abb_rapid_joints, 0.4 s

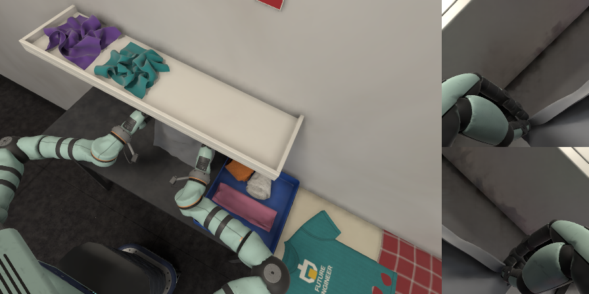R joints 90 58 -85 117 11 -87 132, 614 -92 1078, 85 12 -51, 51 7 86, 0, tips 14 37 102, 17 48 104, 4 47 104. L joints 61 54 -49 118 3 -72 102, 617 131 1079, 85 -12 -51, -50 7 -86, 0, tips 13 -36 103, 17 -47 105, 3 -47 104. Torso joints 216. Base. Camera 268 -220 1776, 45 11 -89, 46 -88 12
T_ROB_R: MoveAbsJ [90.1,57.6,-85.0,117.3,11.1,-86.8,132.5], vmax, fine, tool0;
T_ROB_R: g_MoveTo 0.0;
T_ROB_R: Set_thumb [13.5,36.8,101.9];
T_ROB_R: Set_index [16.9,47.7,104.0];
T_ROB_R: Set_middle [3.8,47.1,103.5];
T_ROB_L: MoveAbsJ [60.6,54.5,-49.2,118.3,3.5,-72.5,102.3], vmax, fine, tool0;
T_ROB_L: g_MoveTo 0.0;
T_ROB_L: Set_thumb [13.4,-36.2,102.8];
T_ROB_L: Set_index [17.4,-47.0,105.4];
T_ROB_L: Set_middle [3.5,-47.3,104.2];
Set_torso [215.7];
Set_base [0.0,0.0,0.0];

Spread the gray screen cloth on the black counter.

T_ROB_R: MoveAbsJ [90.1,53.9,-86.2,105.5,3.3,-78.6,134.1], vmax, fine, tool0;
T_ROB_R: g_MoveTo 0.4;
T_ROB_R: Set_thumb [13.8,44.4,98.6];
T_ROB_R: Set_index [16.6,40.7,101.1];
T_ROB_R: Set_middle [3.9,45.5,102.8];
T_ROB_L: MoveAbsJ [62.9,50.8,-50.7,106.6,-5.3,-63.3,103.9], vmax, fine, tool0;
T_ROB_L: Set_thumb [14.5,-47.0,98.3];
T_ROB_L: Set_index [17.4,-36.7,101.1];
T_ROB_L: Set_middle [3.7,-44.6,103.0];
Set_base [0.0,0.2,0.0];
